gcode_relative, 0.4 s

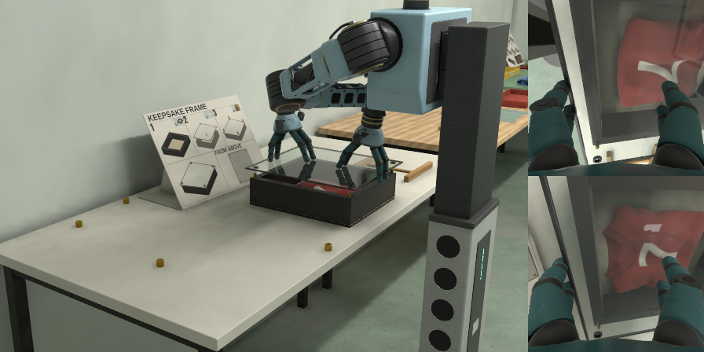R 467 -107 920, -16 0 -99, -99 0 16, 112, tips 18 -67 131, 19 66 131, -19 66 131, -19 -67 131. L 225 -108 919, 15 0 -99, 99 0 15, 112, tips 19 66 131, 19 -65 131, -19 -65 131, -19 66 131. Base. Camera -553 1505 1446, 55 -78 -30, -82 -57 0

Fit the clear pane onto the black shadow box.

T1 G91 G1 X-0.6 Y4.0 Z-5.6 A0.0 B0.0 C0.0 S101.0
T1 M100 (thumb) 0.2 1.7 1.0
T2 G91 G1 X-0.4 Y4.3 Z-6.6 A0.0 B0.0 C0.0 S101.0
T2 M100 (middle) 0.0 -1.1 1.0
